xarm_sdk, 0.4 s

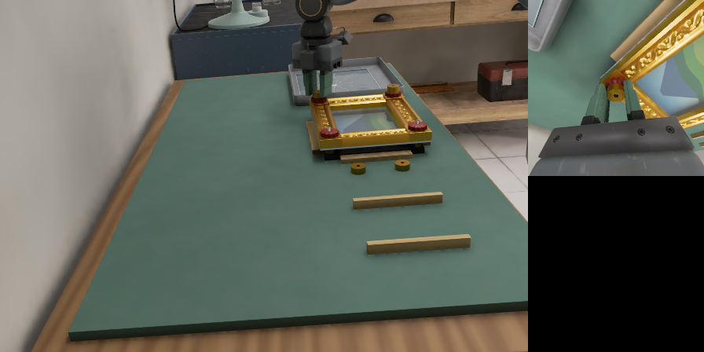R 626 -23 89, 0 0 -100, -96 29 0, 26. Base. Camera 359 1165 448, 30 -86 -42, -95 -29 -8
arm.set_servo_cartesian([626.3, -22.6, 89.4, -179.8, -0.1, -106.7])
arm.set_gripper_position(232)
base.move(0.0, 0.0, 0.0)

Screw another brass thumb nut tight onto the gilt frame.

arm.set_servo_cartesian([627.0, -22.9, 89.3, -179.8, 0.1, -162.1])
arm.set_gripper_position(0)
